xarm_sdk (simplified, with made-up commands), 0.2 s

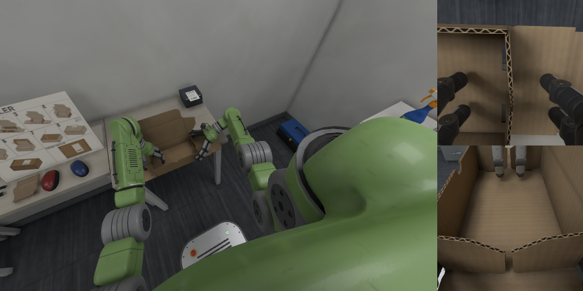R 546 -114 809, 1 89 -46, 100 -2 0, 126, tips 18 -76 145, 18 77 145, -18 77 145, -18 -77 145. L 551 97 813, 1 0 -100, 2 100 0, 70, tips 18 37 154, 18 -49 152, -18 -49 152, -18 49 152. Base. Camera 97 -34 1471, 49 -26 -83, -46 -89 0
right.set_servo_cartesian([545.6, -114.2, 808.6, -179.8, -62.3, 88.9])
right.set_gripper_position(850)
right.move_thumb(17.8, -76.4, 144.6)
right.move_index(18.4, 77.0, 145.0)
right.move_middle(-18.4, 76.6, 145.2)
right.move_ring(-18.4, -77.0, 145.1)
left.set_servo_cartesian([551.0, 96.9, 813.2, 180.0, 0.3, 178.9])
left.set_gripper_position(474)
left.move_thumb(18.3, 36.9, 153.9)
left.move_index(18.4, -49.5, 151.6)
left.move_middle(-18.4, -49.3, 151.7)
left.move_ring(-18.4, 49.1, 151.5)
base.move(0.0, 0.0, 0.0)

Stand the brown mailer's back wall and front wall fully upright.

right.set_servo_cartesian([545.6, -114.2, 808.7, -179.9, -62.3, 89.0])
right.set_gripper_position(830)
right.move_thumb(18.8, -74.4, 146.6)
right.move_index(18.4, 70.7, 147.6)
right.move_middle(-18.4, 76.7, 145.2)
right.move_ring(-18.4, -77.2, 145.3)
left.set_servo_cartesian([551.0, 96.9, 813.1, 180.0, 0.3, 178.9])
left.set_gripper_position(302)
left.move_thumb(18.3, 18.9, 151.9)
left.move_index(18.4, -38.5, 151.6)
left.move_middle(-18.4, -38.4, 151.7)
left.move_ring(-18.4, 38.1, 151.5)
base.move(-0.1, 0.0, 0.0)
